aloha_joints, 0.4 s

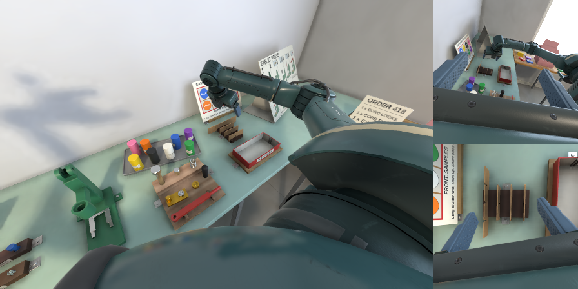R joints 73 55 -70 90 50 -105 -76, 525 -429 165, 12 -50 -86, -97 -23 -1, 92. L joints 69 36 -23 81 -51 82 -38, 500 149 480, -2 -100 -7, -100 2 7, 110. Torso joints 444. Base. Head -36 45. Camera 95 -48 517, 57 -42 -70, -59 -81 0
[1.200, 0.635, -0.394, 1.407, -0.893, 1.428, -0.671, 1.00, 1.283, 0.954, -1.218, 1.564, 0.880, -1.838, -1.327, 0.84, 0.444, 0.000, 0.000, 0.000, -0.633, 0.781]

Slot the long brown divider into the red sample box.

[1.200, 0.635, -0.394, 1.407, -0.893, 1.428, -0.671, 1.00, 1.249, 0.737, -1.287, 1.157, 0.730, -1.718, -1.289, 0.31, 0.444, 0.000, 0.000, 0.000, -0.632, 0.781]
